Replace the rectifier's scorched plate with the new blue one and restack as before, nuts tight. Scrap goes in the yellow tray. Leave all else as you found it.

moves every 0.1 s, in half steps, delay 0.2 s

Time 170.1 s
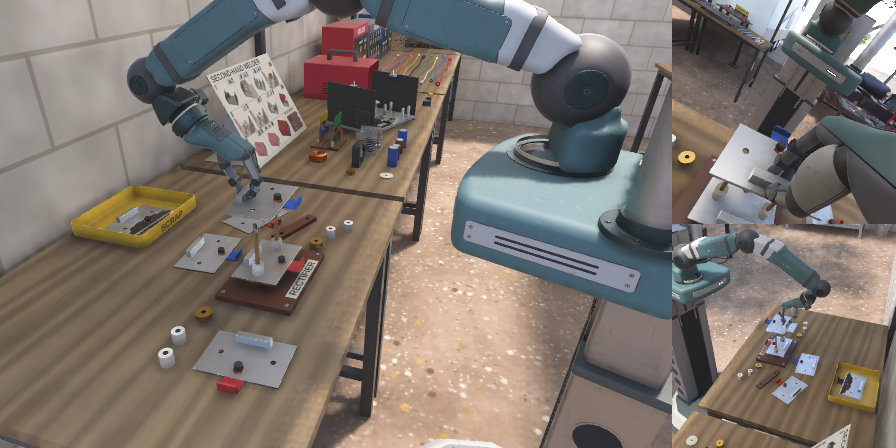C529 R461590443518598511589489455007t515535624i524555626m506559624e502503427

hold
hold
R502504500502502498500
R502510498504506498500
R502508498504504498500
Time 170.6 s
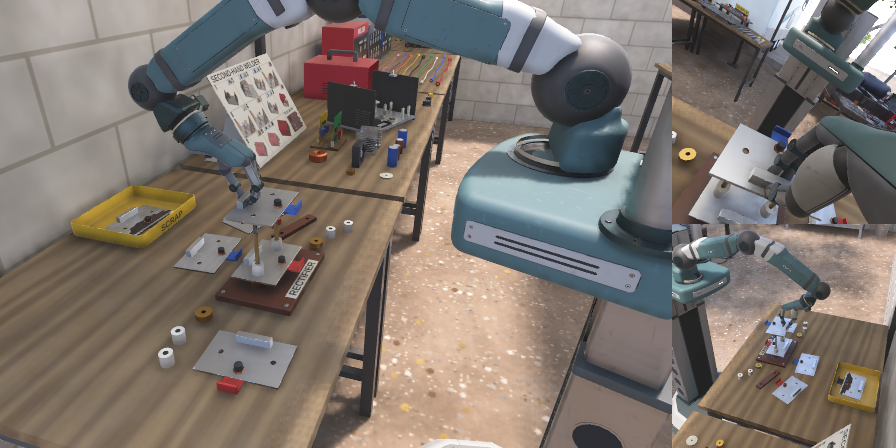C529 R461592443518598511589489455007t515535624i524555626m506559624e502505427

hold
hold
hold
R500506502
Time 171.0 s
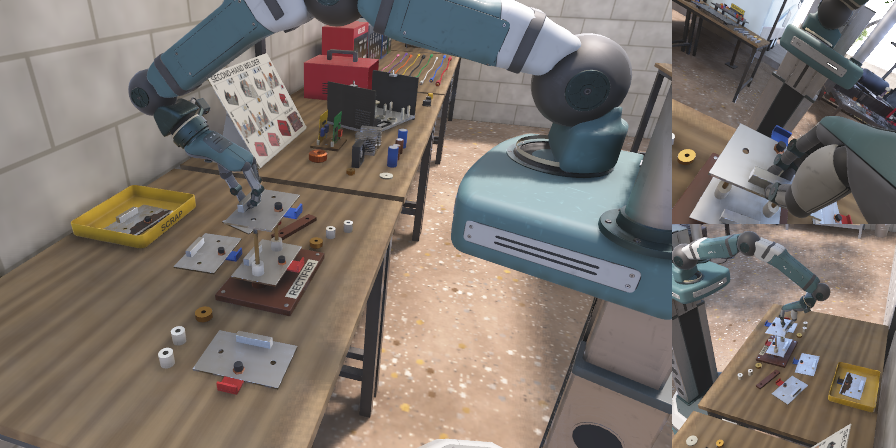C529 R461594443519597513587489453007t515535624i524555626m506559624e501506426

R500512502
R500514500
R500512500
R500508500
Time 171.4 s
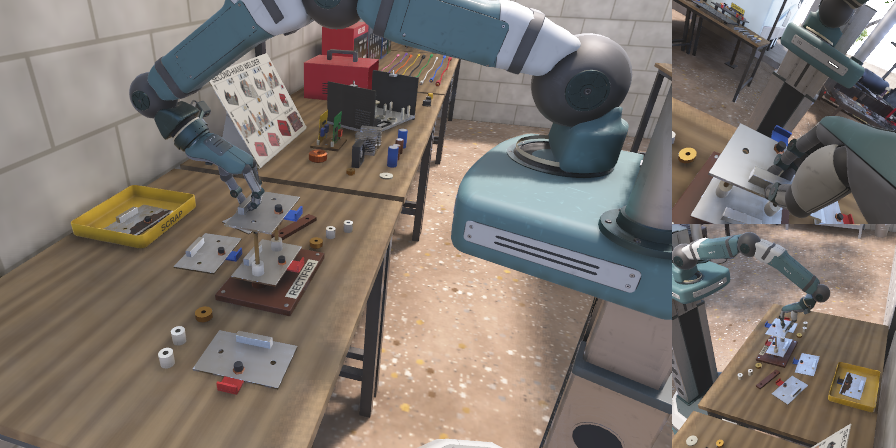C529 R461595443519597513587489453007t515535624i524555626m506559624e501507427

hold
hold
R502500500
hold
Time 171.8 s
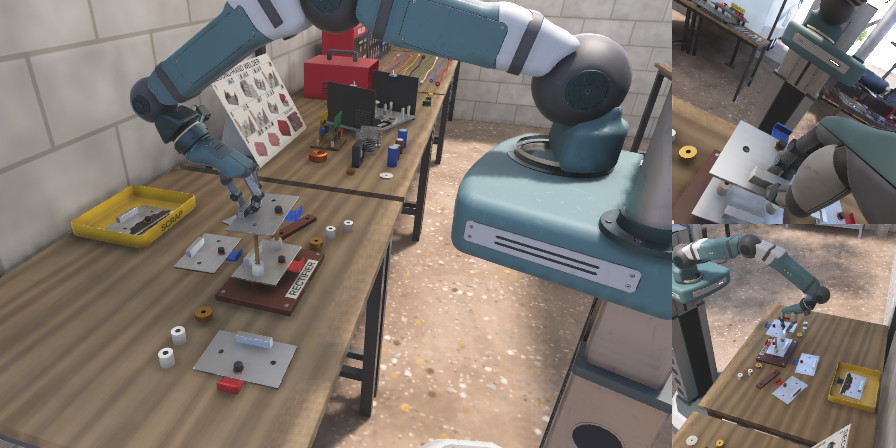C529 R461597443520597513587489453007t515535624i524554626m506559624e501508427

hold
R500492502
R500486502
R500484500
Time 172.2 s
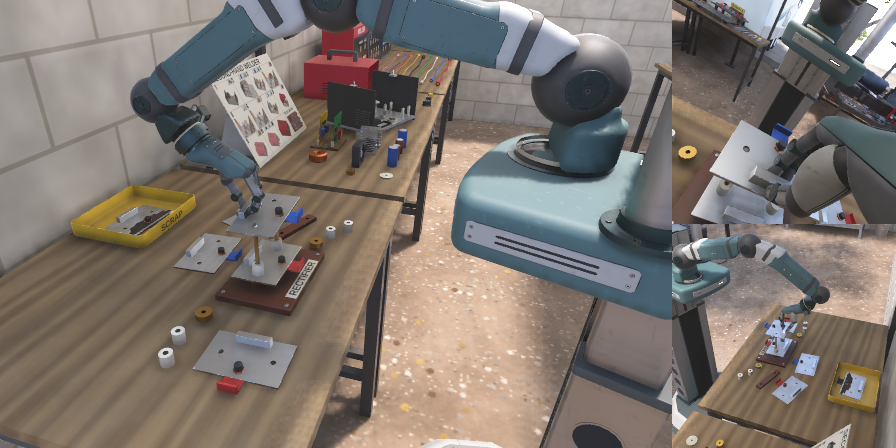C529 R462597443520597513587489453007t515535624i524554626m506559624e501508427

R500486500
R500490500
hold
hold
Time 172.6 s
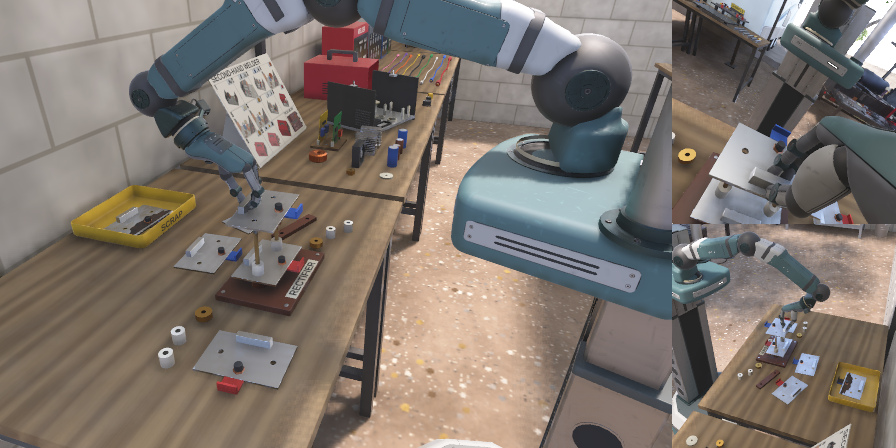C529 R461594443519597513587489453007t514535624i524554626m506559624e501506427

R500496500504504500500
R502496498506506500500
R502502498
R500508500
R500512500
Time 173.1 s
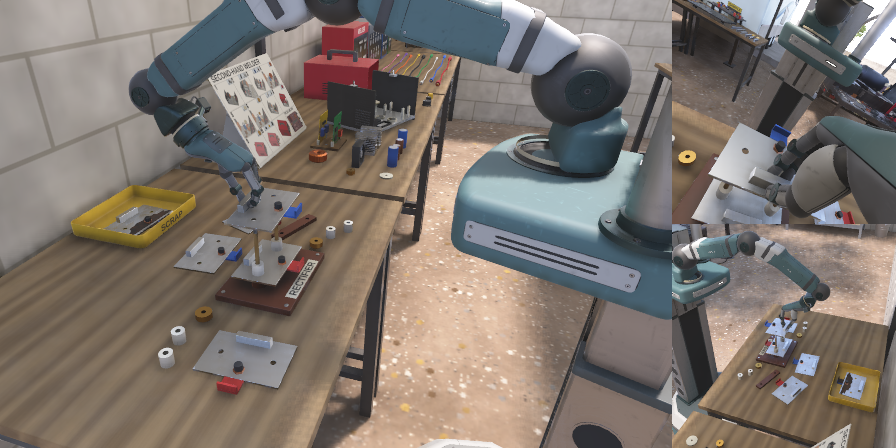C529 R462594443519597515586490450007t514535624i524554626m506559624e501505426

R500512500
R500512500
R500510500
R500506500
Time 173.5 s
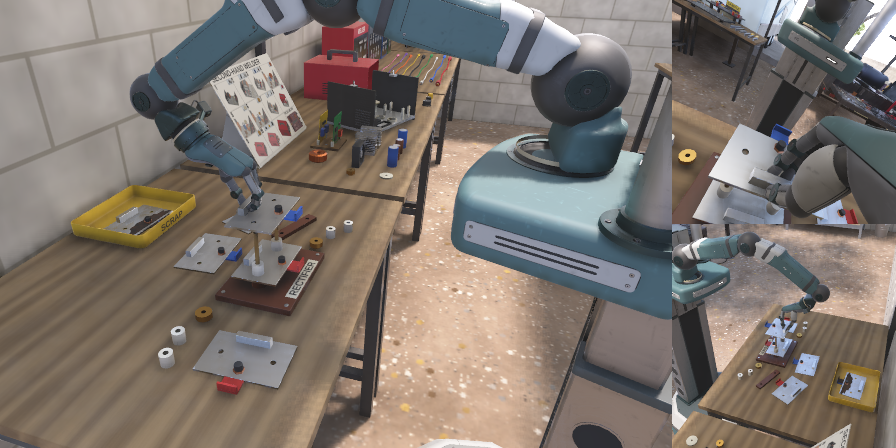C529 R462596443520597515586491450007t514535624i523554626m506559624e501506426

hold
Rt504519493
hold
hold
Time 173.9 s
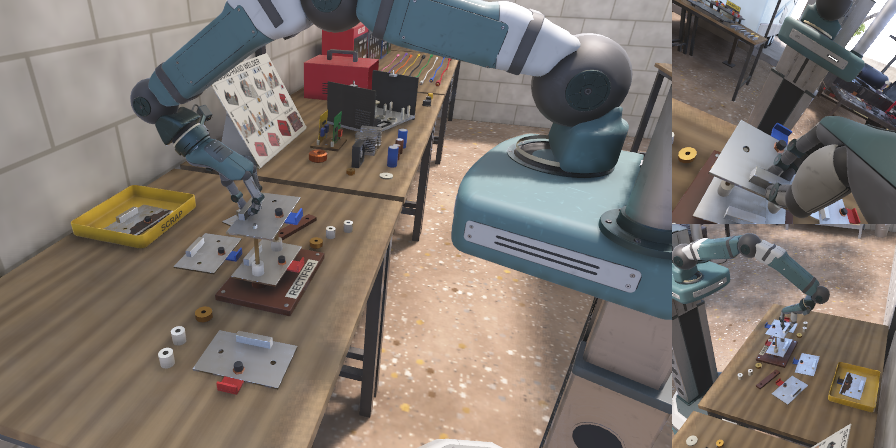C529 R462597443520597516586490450007t514535624i524554626m506559625e501508426

R500492500
R500486500
R500484500
R500484500
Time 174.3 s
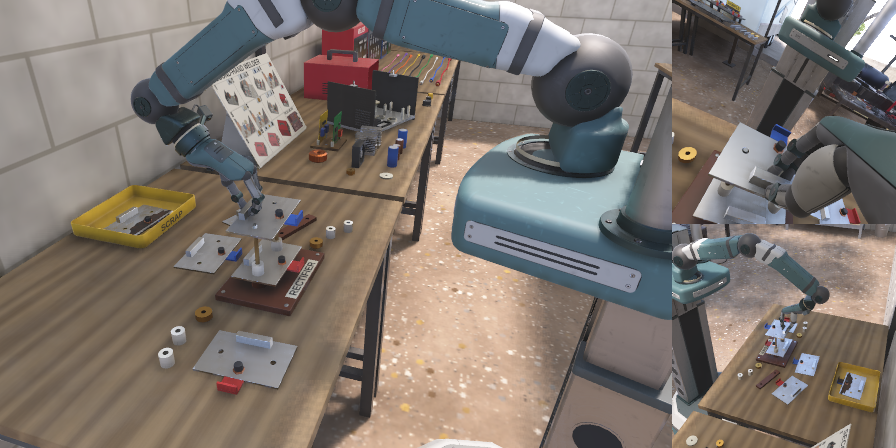C529 R462597443520597515586491450007t515535624i524555626m506559625e501507426

R500490500
hold
hold
hold
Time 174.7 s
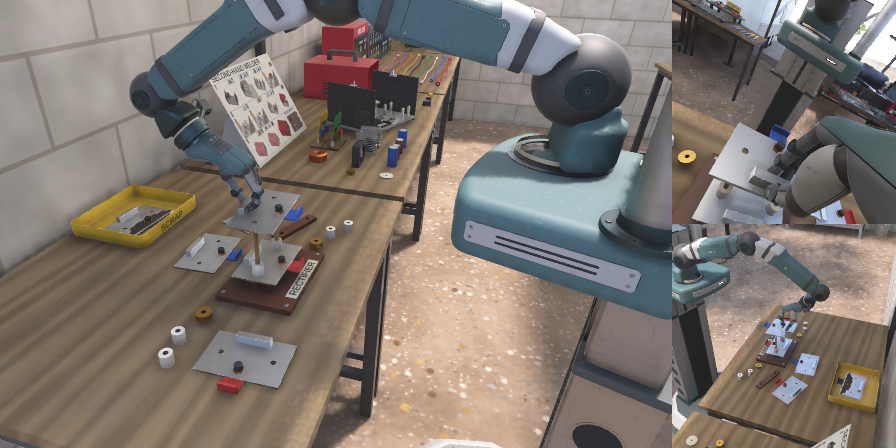C529 R462595443519597516586491450007t515535624i524555626m506559625e501505426

R500496502498498500500
R500496504496496500500
R500502504
R500510502
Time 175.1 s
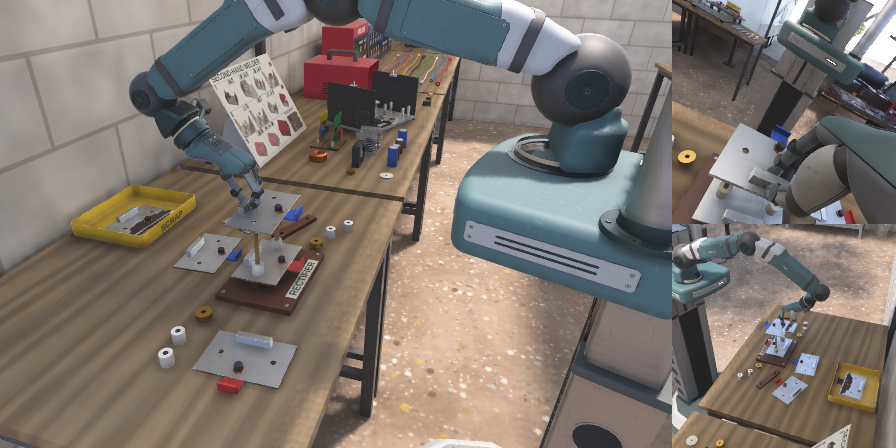C529 R462594443519597515586490451007t515535624i524555626m506559625e501505426

R500514500
R500512500
R500508500500500500500
hold
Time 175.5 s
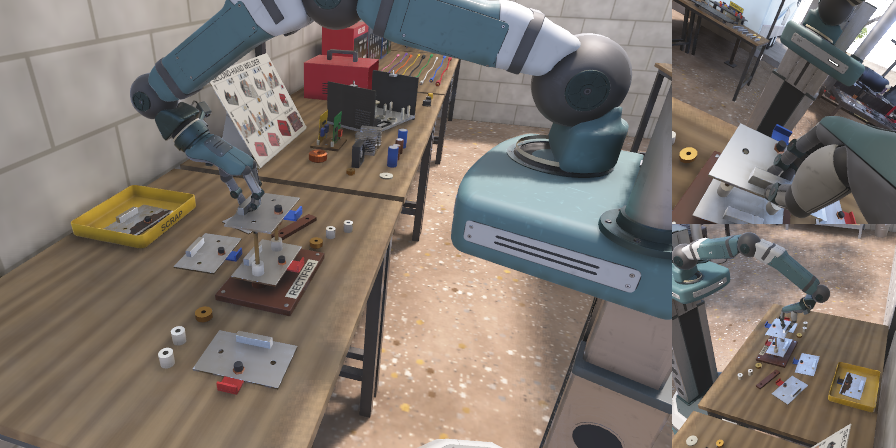C529 R461596444519597514587490452007t515534624i524554626m506559624e501507427

Rm500495498
hold
R500498498
R500494498
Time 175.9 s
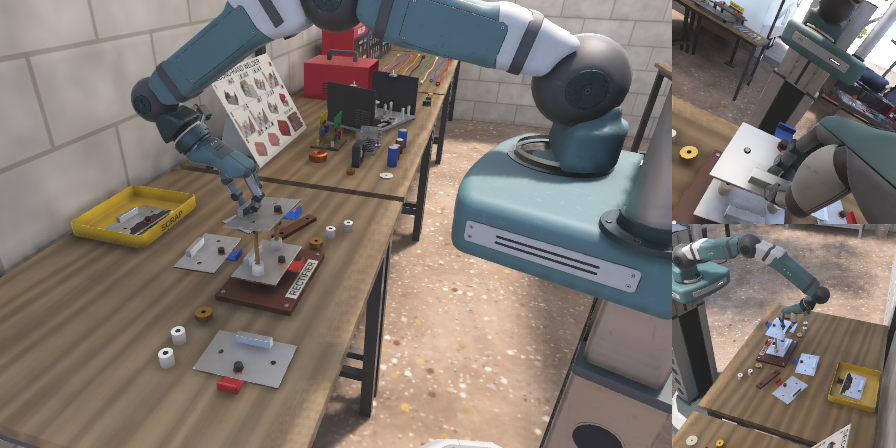C529 R461597444519597514587490452007t515534624i523554626m506558623e501508427

R500488498
R500486498
R500484498
hold
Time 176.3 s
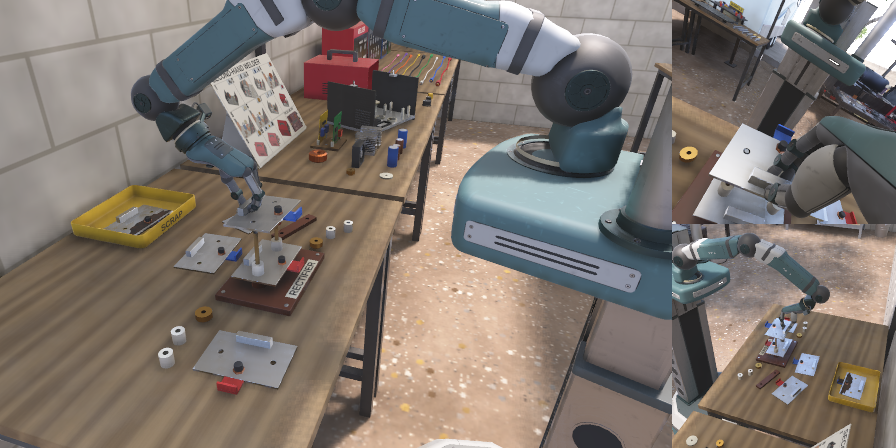C529 R462596444519597514587490452007t515534624i524554626m507558624e501507427

hold
hold
R502500498500500502500
R504502496502500504500
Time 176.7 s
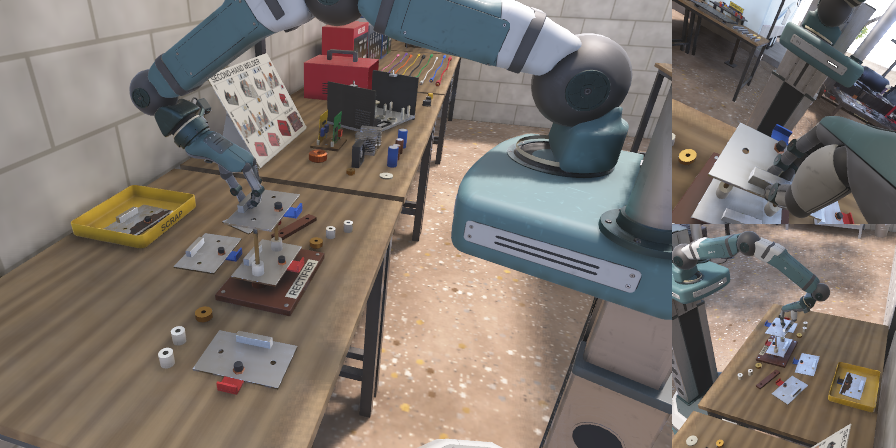C529 R461594444519597514587490452007t515534624i524554626m507559624e501505427

R504504498
R502508500
R500512500
R500510500
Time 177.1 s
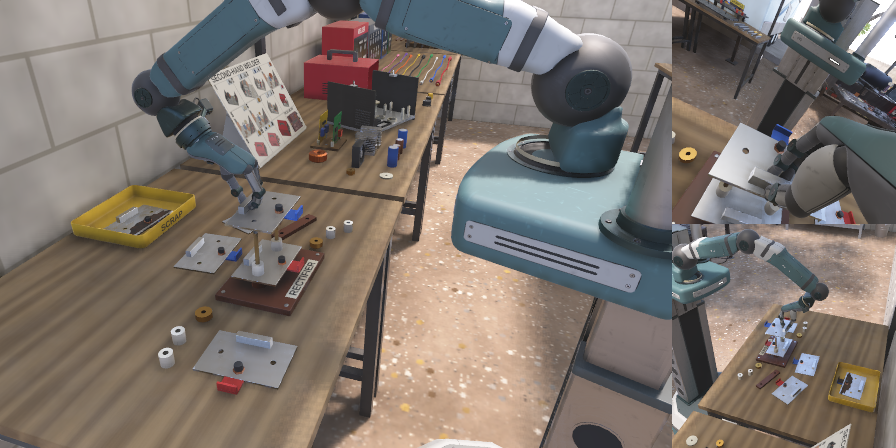C529 R462595443517597515587492452007t515534624i524554626m507559624e502504426

R500506500
hold
hold
hold
